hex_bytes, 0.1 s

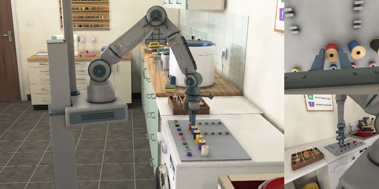R 247 582 1554, 0 100 -1, 4 -1 -100, 30. Base. Camera 624, 0 27 96, 100 0 0

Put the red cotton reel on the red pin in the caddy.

8018027BB800800800FF9800800800
